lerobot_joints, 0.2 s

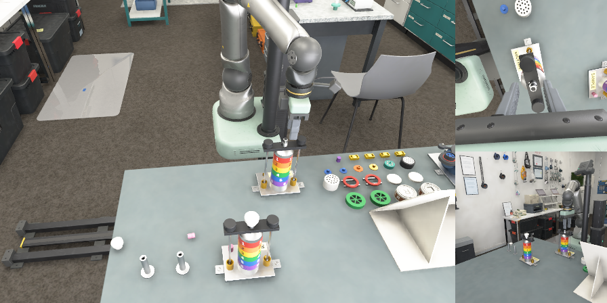R joints -60 14 50 98 -11 73 120, -59 444 237, 0 0 -100, 12 99 0, 38. Torso joints 438. Camera 188 1133 789, -7 -74 -66, -100 10 0
{"j1.pos": -60.5, "j2.pos": 13.9, "j3.pos": 49.8, "j4.pos": 98.4, "j5.pos": -10.8, "j6.pos": 72.8, "j7.pos": 119.7, "grip.pos": 35, "t1.pos": 437.5}

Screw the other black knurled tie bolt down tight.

{"j1.pos": -61.2, "j2.pos": 14.9, "j3.pos": 51.5, "j4.pos": 97.7, "j5.pos": -11.9, "j6.pos": 73.3, "j7.pos": 113.3, "grip.pos": 35, "t1.pos": 437.5}
